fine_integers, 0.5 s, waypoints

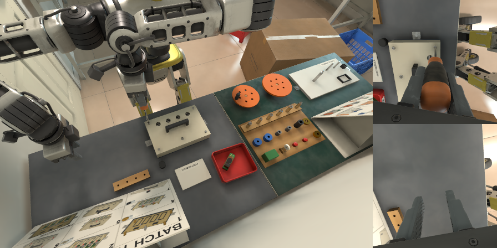R 291 -391 912, 0 0 -100, -100 8 0, 32. L 266 -153 1006, 1 1 -100, -95 32 0, 29. Base. Camera 606 -212 1451, -40 26 -88, 48 88 5
29115,-39126,91249,21269,-23104,25,3241,26615,-15270,100632,-18312,25410,65,2878,0,0,0

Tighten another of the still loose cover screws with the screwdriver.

29121,-39098,91211,21270,-23103,24,3241,26414,-15418,100656,-29431,10814,118,130,-5,2,1
